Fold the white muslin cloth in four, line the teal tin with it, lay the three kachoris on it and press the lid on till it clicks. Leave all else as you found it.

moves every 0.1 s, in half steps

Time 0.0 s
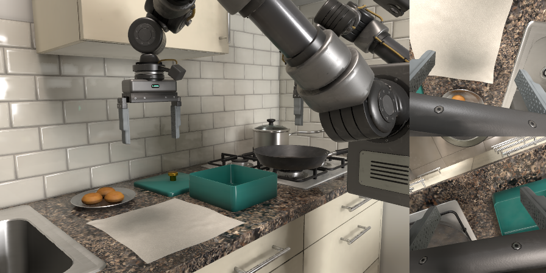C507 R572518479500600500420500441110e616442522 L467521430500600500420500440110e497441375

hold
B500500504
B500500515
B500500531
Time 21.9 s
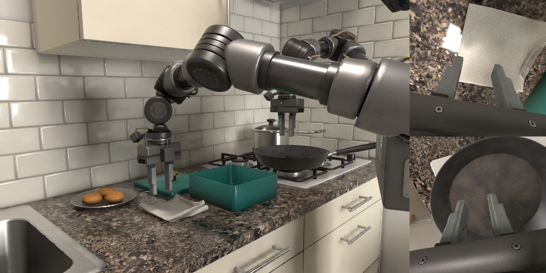C507 R570535541500600500433500574028e625454567 L465560464500600500573500569040e503479415

L469492469
L484496484
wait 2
L500500500
hold
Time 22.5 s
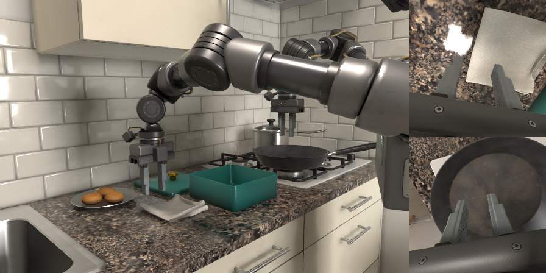C507 R570535541500600500433500574028e625454567 L462560461500600500573500569040e502479413

L501510502
L502530503500502500500
L505548504
L506556506500504500500
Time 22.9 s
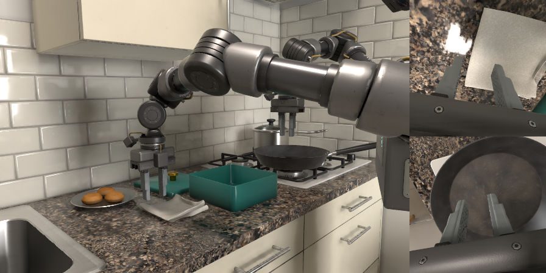C507 R570535541500600500433500574028e625454567 L463565461500600500573500568040e502482414

L504552507
L503544505
L501534502
L500528500
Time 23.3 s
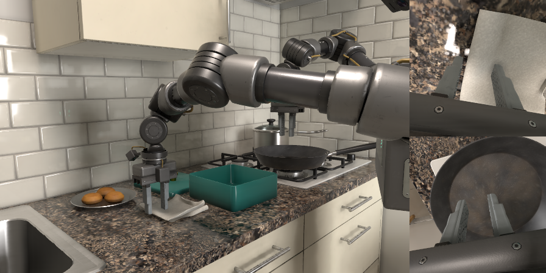C507 R570535541500600500433500574028e625454567 L463574463500600500574500567040e501487415

L499520498500500500495
hold
L500506500500500500487
hold
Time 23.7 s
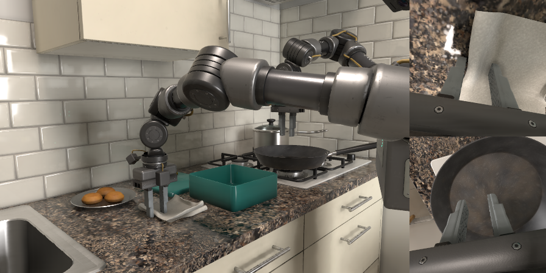C507 R570535541500600500433500574028e625454567 L463576463500600500574499567028e500489415

L499506498500500500490
L499506498498500501490
L499506498498500501491
hold
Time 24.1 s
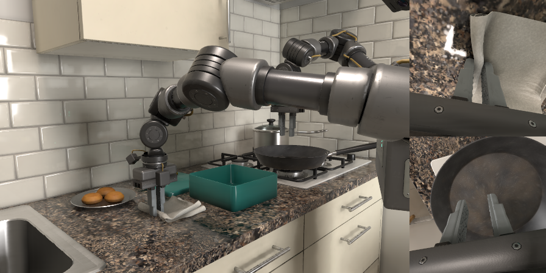C507 R570535541500600500433500574028e625454567 L463575462500600500574500567011e500489415

L500506500500500500494
L500506500500500500494
hold
hold
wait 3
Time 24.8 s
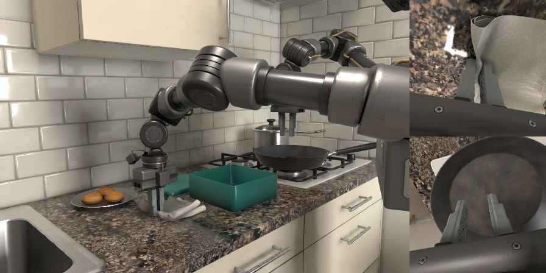C507 R570535541500600500433500574028e625454567 L463575462500600500574500567008e500489414

hold
L509484504
L519460510
L528432514
L535416517
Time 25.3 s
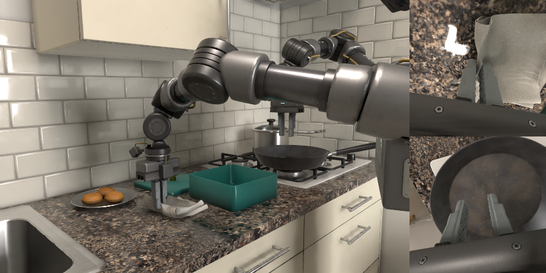C507 R570535541500600500433500574028e625454567 L466569464500600500574500567007e501484414

L540410519
L543412524e528436509
L551420526e529438507
L559430531503502501500e530436499
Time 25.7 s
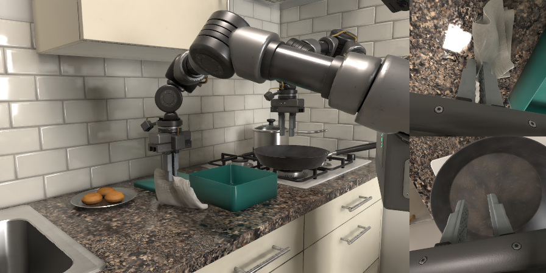C507 R570535541500600500433500574028e625454567 L475552469500600500574500567007e506471415

L571444536512502505500e512444473
L578456541522502511500
L582470543526502513500
L579482542526502513500
